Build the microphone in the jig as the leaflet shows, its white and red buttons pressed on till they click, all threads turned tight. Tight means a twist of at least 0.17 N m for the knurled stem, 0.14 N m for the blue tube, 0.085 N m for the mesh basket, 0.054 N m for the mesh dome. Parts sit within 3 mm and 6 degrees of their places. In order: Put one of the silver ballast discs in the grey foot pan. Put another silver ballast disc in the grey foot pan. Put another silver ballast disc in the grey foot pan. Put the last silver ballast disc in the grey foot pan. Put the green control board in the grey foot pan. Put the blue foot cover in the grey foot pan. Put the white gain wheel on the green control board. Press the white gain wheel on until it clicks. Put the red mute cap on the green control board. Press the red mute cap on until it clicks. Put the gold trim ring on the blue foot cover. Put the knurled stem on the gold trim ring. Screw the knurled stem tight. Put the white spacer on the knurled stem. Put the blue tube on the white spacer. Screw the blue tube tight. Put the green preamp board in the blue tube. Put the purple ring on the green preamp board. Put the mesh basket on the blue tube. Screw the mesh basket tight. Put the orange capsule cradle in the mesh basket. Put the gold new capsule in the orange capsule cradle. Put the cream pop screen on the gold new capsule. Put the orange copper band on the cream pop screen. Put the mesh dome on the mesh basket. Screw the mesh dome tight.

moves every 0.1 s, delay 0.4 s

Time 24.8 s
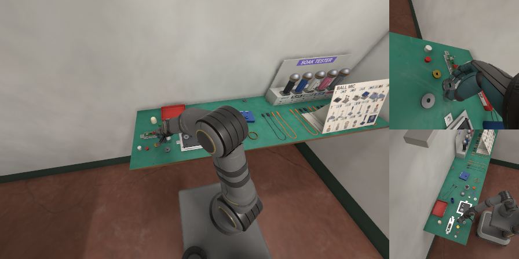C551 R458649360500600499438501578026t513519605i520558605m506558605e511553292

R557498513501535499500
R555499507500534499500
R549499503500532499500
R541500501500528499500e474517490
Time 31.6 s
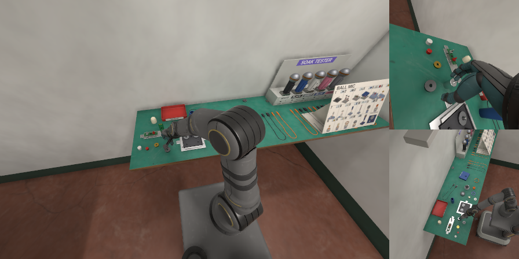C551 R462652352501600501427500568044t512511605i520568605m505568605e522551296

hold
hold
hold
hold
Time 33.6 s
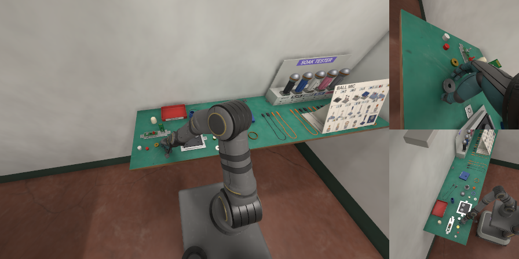C551 R460667350500600500423500564043t513511605i520567605m505567605e522558308

Rt500499500i500495500m500496500
Ri500495500m500496500
Ri500494500m500496500
Ri500494500m500495500
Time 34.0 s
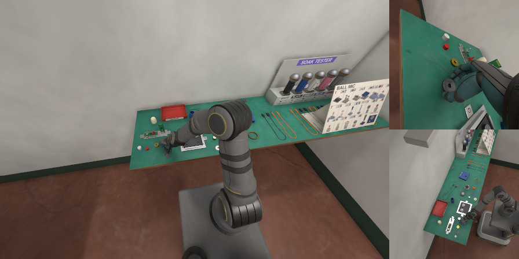C551 R460667350500600500423500564033t513516604i520563605m505560605e522558308

Rt500499500i500493499m500495500
Ri500493499m500501500
Ri500493500
Rt500502500i499500500m500499500
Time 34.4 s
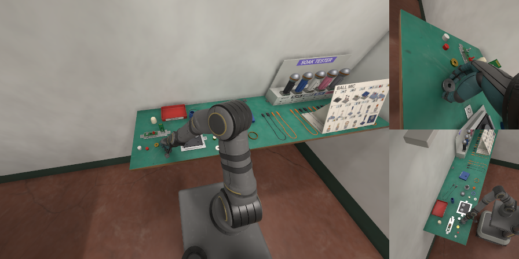C551 R460667351500600500423500564031t513514604i520560606m505556605e522558308

Rt500507499i499498499m500496499
Rt501511498i499497498m500494498
Rt501511498i499495498
R500498500m500495499
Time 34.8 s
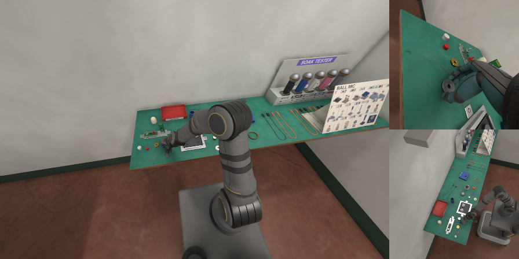C551 R460666351500600500423500564030t513513605i520556606m505556605e522558308

R500492500t500506499i500496499m500497499
R500486500
R501483500t500506500
R501485501
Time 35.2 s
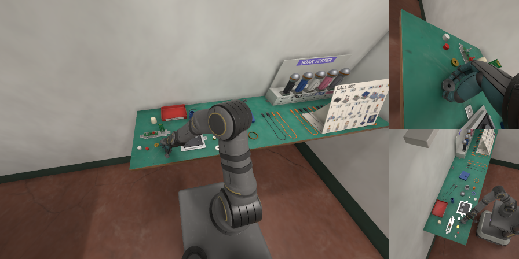C551 R460667350500600500423500564026t513516604i520556605m505554605e522558308

R501491501
hold
Rt500508498m500497499
Rt500509498i499495499m500496499
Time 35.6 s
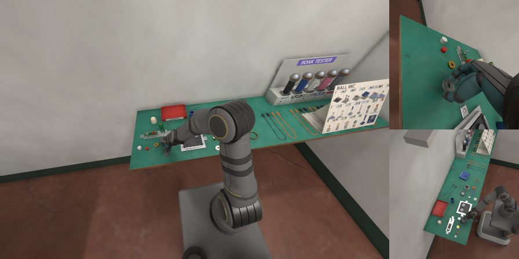C551 R460661350500600500423500564027t513515604i520556605m505554605e522555303

Rt500510498
R501495500
R501488500
R504479503500501500500t501509499
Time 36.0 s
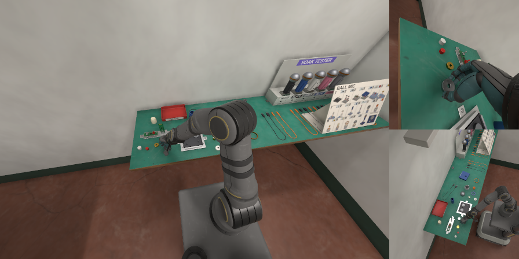C551 R460661350500600500423500564026t513516604i520556605m505554605e522555303

R509470507500503500500t500506499i499496499m500497499
R518469514499508500500m500496499
R530477523499514500500t501508499
R540488531499519500500i500495499
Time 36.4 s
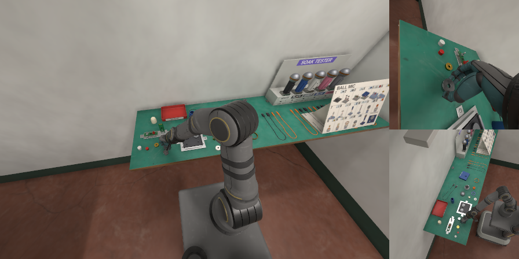C551 R460657351500600500423500564026t513516604i520556605m505554605e522553299

R547494537498522499500t501510498m500496498
R545496535498522499500
R539496530499520499500
R530499523499515499500t500509499i499495499
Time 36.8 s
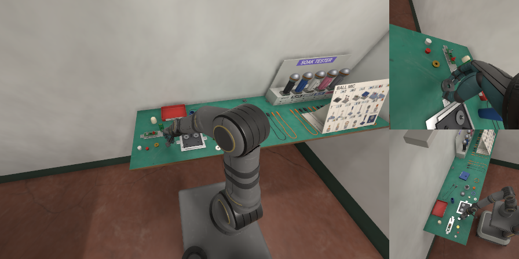C551 R470648358500600499434501575026t513516604i520556605m505554605e523550292

R521501517500509500500t500508499
R513502511500504500500t500507499i499496499
R507501505t500506499i499497499m500497499
hold
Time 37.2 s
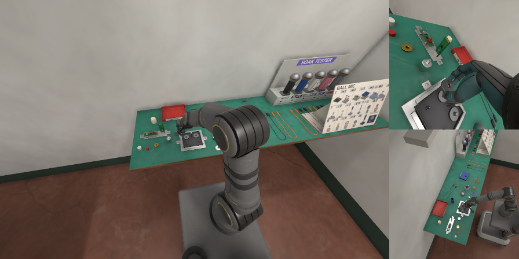C551 R484647369500600496455503589026t513516604i521556605m506554605e522550293

Rt500507499
hold
hold
hold
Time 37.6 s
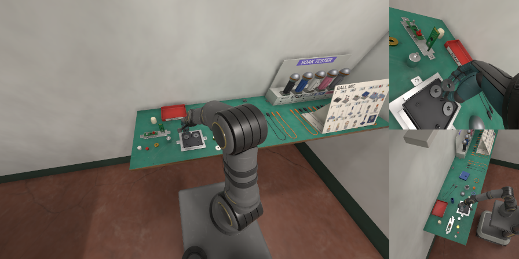C551 R488647372500600496458503591027t513515604i520556605m506554605e522550294

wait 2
R501507500
R501515500
R501523501
R500525501
R500521500
R501514500501500501500
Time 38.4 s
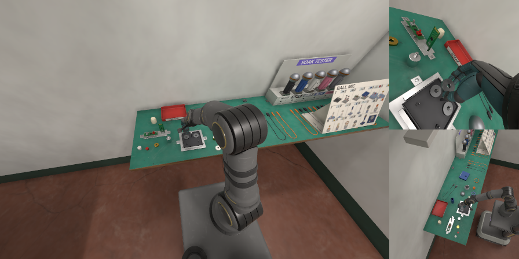C551 R488649372500600497458503591027t513515604i520556605m506554605e522551296

R501509500
R501508500
R500507500
R500507501
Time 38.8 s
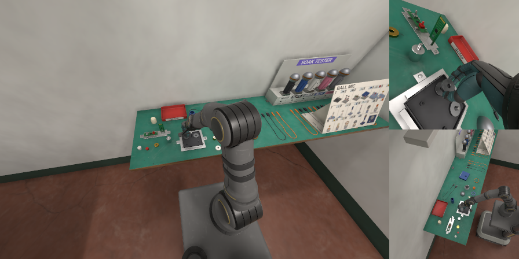C551 R488657372500600497458503591027t513515604i520556605m506554605e523554301

R501505501
hold
hold
hold
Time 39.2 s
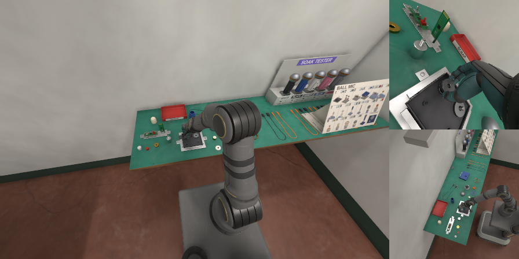C551 R488661372500600497458502591027t513515604i520556605m506554605e524555304

Rt500503500i500498500m500499500
Rt500501500i500500501m500499500
Rt500499500i500501500m500501500
R500500500t500499500i500502500m500502500
Rt500498500i500503500m500503500
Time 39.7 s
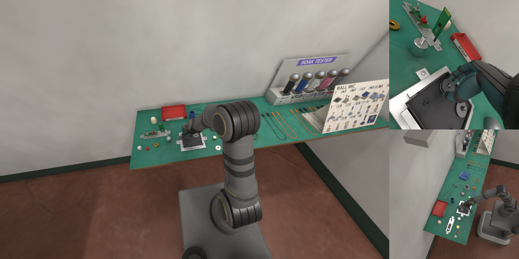C551 R488662372500600497458502591027t513515604i520556605m506554605e524555304

Rt500497500i500503500m500503500
Rt500495500i500508500m500510500
Rt500498500
Rt500501500
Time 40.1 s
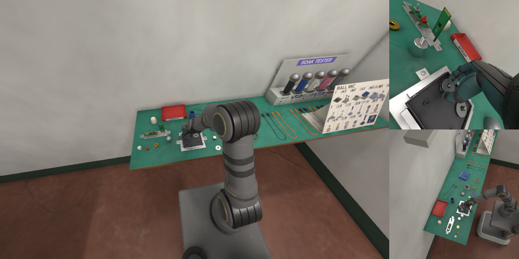C551 R488662372500600497458502591030t513514604i520558606m506556605e524555304

hold
hold
hold
R501497500
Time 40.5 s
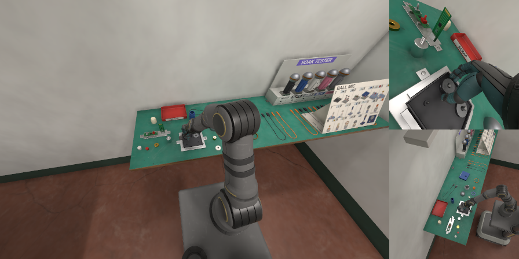C551 R488662372500600497458502591042t513511604i520565606m506565605e524555304

R501492500e498492499
R500484500e498484500
R500475500e498476499
R500470500e498473496
R501471500e498474497
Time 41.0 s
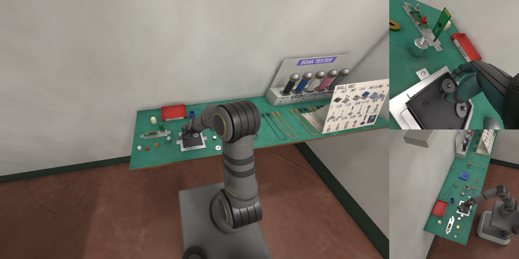C551 R488661372500600497458502591041t513512605i520566606m506566605e524555304

R501474501e498476498
R501477501e499478500
R500478501e499478500
R500478500e499478501
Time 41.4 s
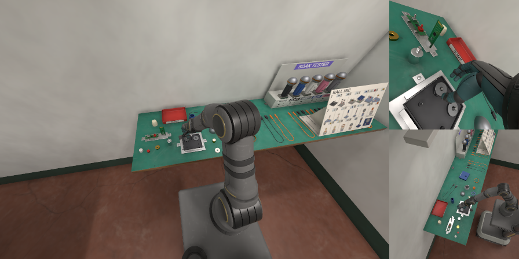C551 R488660372500600497458502591041t513512605i520566606m506566605e524555303

R500479500e499478502
R501483500e501479505
R501490500e501486505
hold
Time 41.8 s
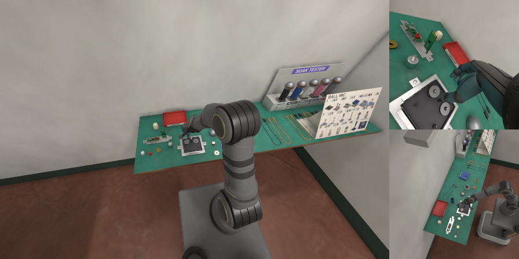C551 R488660372500600497458502591041t513512605i520566606m506566605e524554303

hold
R500499500500500500500
hold
hold
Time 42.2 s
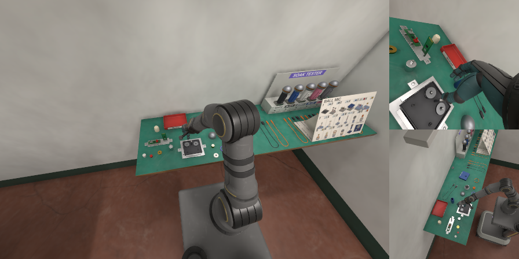C551 R488662372500600497458502591041t513512605i520566606m506566605e524555304

R507503504500496500500t500499500i500502500m500502500
R515506509500490500500
R526510516500483500500
R534512521501477500500
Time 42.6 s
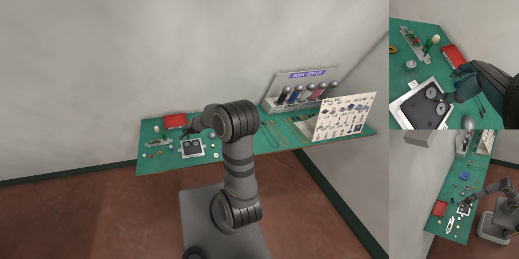C551 R488661372500600497458502591041t513512605i520566606m506566605e524555304

R541514526502472500500e569533526
R547516529502469500500e569543523
R551518531502467500500e562550519
R553519532502466500500
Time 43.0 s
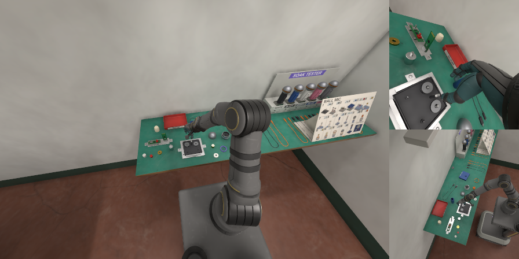C551 R495665377501600497442503581043t513511605i520568606m506568605e538560312

R550519530502468501500
R545518526502470501500
R536514520501477500500
R526510514501483500500
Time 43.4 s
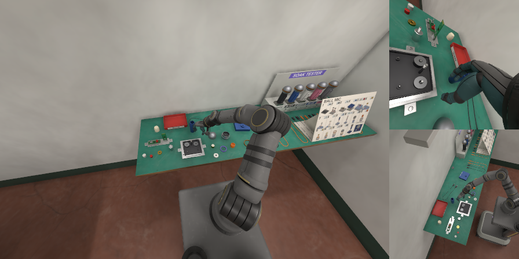C551 R513672388502600501413501550043t513511605i520568606m506568605e561577319

R514505508501491500500
hold
hold
hold
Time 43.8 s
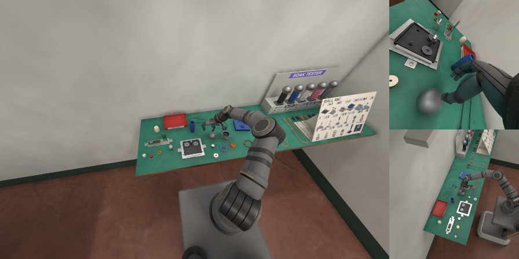C551 R527677396500600503402500520043t513511605i520568606m506568605e566594324

hold
hold
hold
B501499500
B503494500
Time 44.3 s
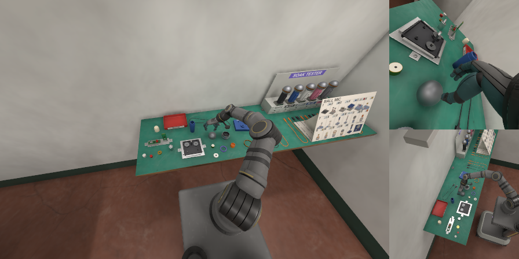C551 R528678397500600503401500517043t513511605i520568606m506568605e566596325

B508485500
B513476500
B517467500
B520460500
B524454500
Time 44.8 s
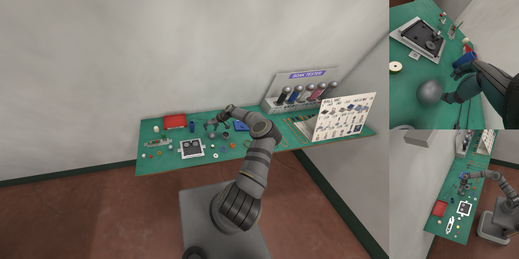C551 R529677397501600504401500517043t513511605i520568606m506568605e567596326

B527449500
B529444500
B531441500
B532440500
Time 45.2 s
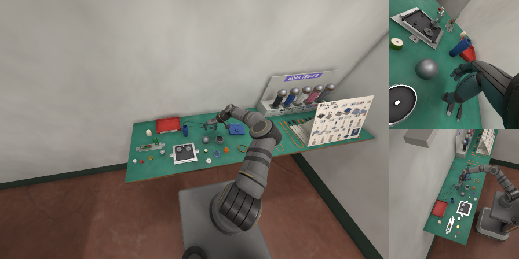C551 R528678397500600503401500517043t513511605i520568606m506568605e566596325

B532440500
B531440501
B530442501
B528446500
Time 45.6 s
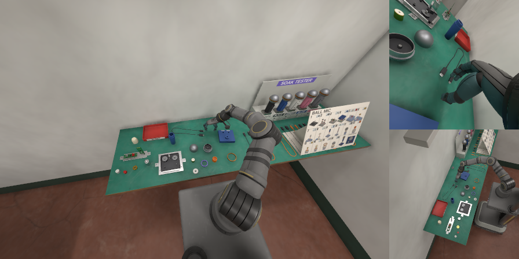C551 R528678397500600503401500517043t513511605i520568606m506568605e566596325

B525452500
B522458500
B519464500
B515471500
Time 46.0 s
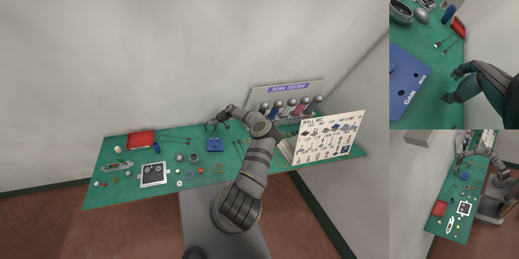C551 R528678397500600503401500517043t513511605i520568606m506568605e565596325

B510480500
B505489500
hold
hold
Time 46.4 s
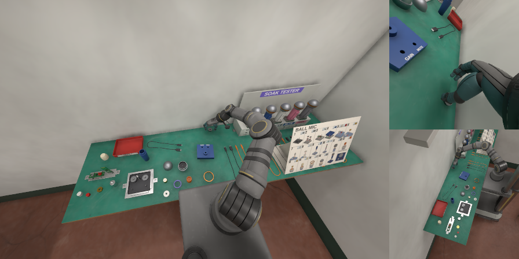C551 R528678397500600503401500517043t513511605i520568606m506568605e565596324

hold
hold
hold
R498504505
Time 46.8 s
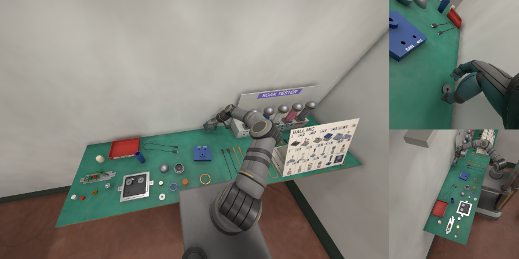C551 R528678397500600503401500517043t513511605i520568606m506568605e566596325

R495509510
R494512514
R494511513
R496507508
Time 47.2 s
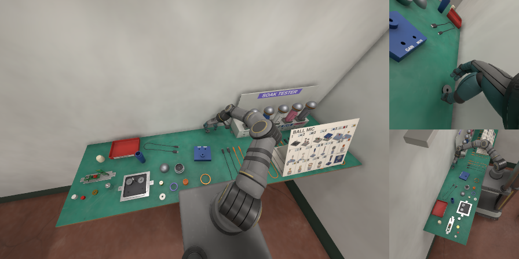C551 R528678397500600503401500517043t513511605i520568606m506568605e565596325

hold
R500500501
hold
hold
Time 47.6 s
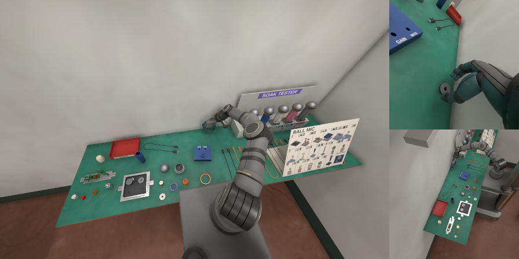C551 R526682402500600503401500517043t513511605i520568606m506568605e561602328

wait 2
R499504503
R497510506
R496516506
R497519505
R499517503
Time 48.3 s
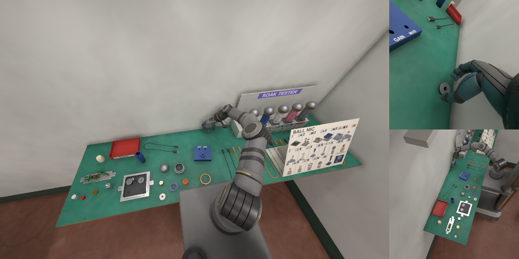C551 R526683402500600503401500517043t513511605i520568606m506568605e561603329

R499512501
R500506500
hold
hold
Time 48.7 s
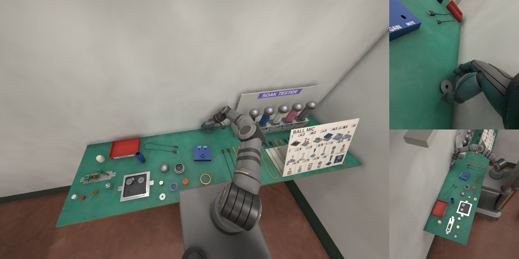C551 R525689404500600503401500517043t513511605i520568606m506568605e558609331

Rt500503500i500497500m500497500
Rt500505500i500495500m500495500
Rt500505500
Rt500505500i500495500m500495500
Rt500504500i500494500m500495500
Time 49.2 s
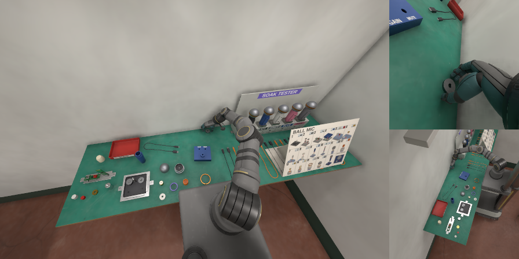C551 R525691404500600503401500517043t513512605i520568606m506567605e557610331

Rt500504500i500494500m500495500
Rt500504500i500493500m500495500
Rt500499500i500493500m499500500
Rt500499500i499493500
